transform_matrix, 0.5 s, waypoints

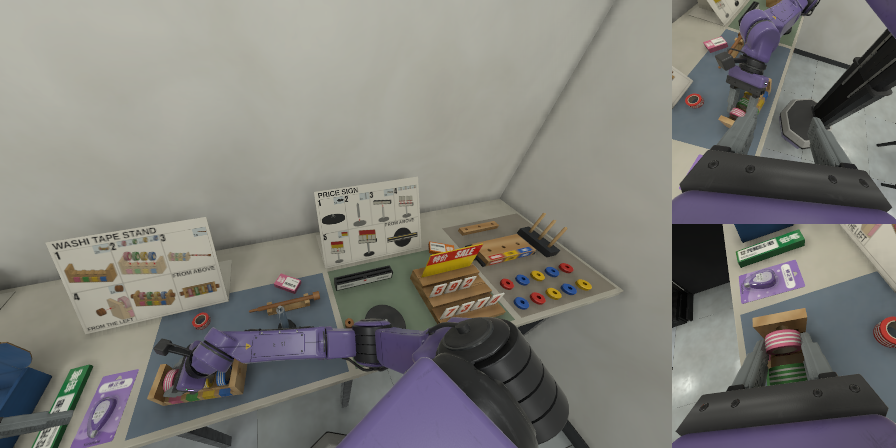R 490 163 866, 36 62 -70, 86 -51 0, 47. L 400 274 1054, -21 -74 -64, -96 26 1, 72. Base. Head -38 42. Camera 117 -51 1539, 59 -45 -67, -61 -79 0
right matrix: 0.358 0.861 0.360 0.490 0.601 -0.508 0.618 0.163 0.715 -0.005 -0.699 0.866; gripper: 0.047
left matrix: -0.166 -0.964 -0.206 0.400 -0.620 0.265 -0.739 0.274 0.767 0.005 -0.642 1.054; gripper: 0.072
base: 0.000 0.000 0.000
head: -0.655 0.735

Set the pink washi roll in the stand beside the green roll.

right matrix: 0.356 0.862 0.362 0.490 0.600 -0.508 0.618 0.162 0.716 -0.002 -0.698 0.863; gripper: 0.067
head: -0.653 0.735
